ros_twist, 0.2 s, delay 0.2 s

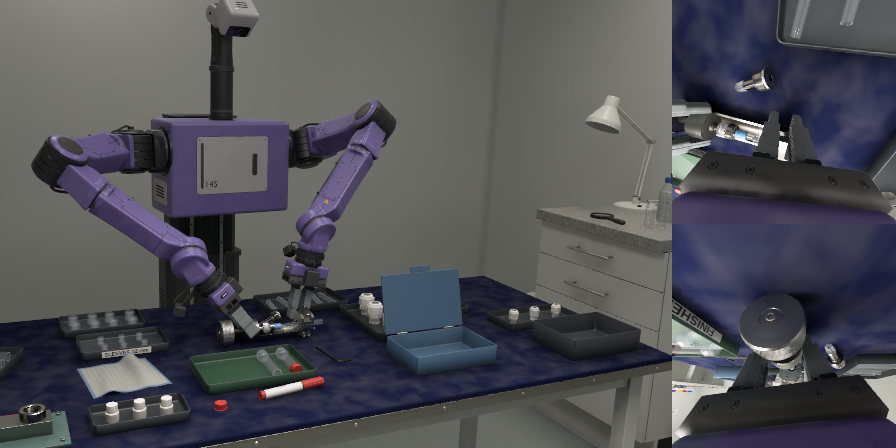R 461 -106 31, 20 58 -79, -98 11 -16, 46. L 435 32 38, -2 -20 -98, 12 97 -20, 17. Base. Camera 1860 -753 581, -83 52 -20, 52 85 4

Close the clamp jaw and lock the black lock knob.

right_twist: {linear: {x: 0.000, y: 0.000, z: 0.000}, angular: {x: 0.00, y: 0.00, z: 0.00}}
right_gripper: {position: 0.036}
left_twist: {linear: {x: -0.001, y: 0.003, z: -0.003}, angular: {x: -0.69, y: 0.05, z: 0.00}}
left_gripper: {position: 0.000}
cmd_vel: {linear: {x: 0.000, y: 0.000}, angular: {z: 0.00}}
